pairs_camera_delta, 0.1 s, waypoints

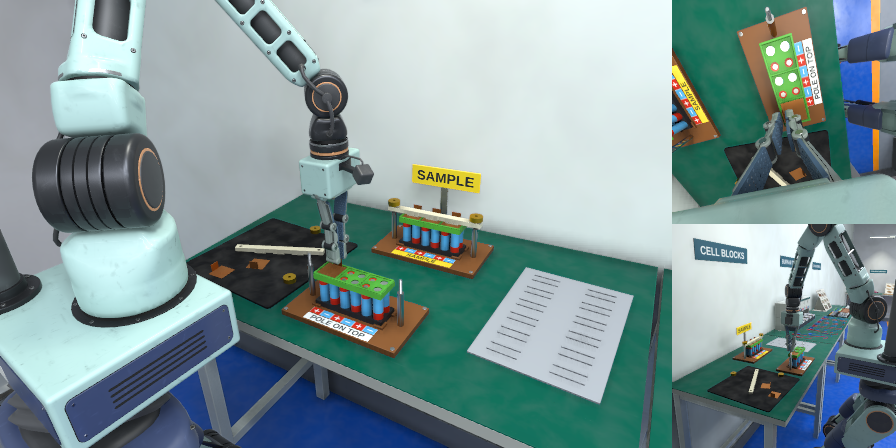R 0 48 838, 6 90 44, -57 39 -72, 8. Base. Camera 1300, -6 -90 -44

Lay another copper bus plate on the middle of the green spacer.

position x=-52 y=-42 z=+2 rotation rx=+1.2 ry=+15.9 rz=+7.6 grip=+7 | base forward=+0 left=+0 turn_left=+0.0
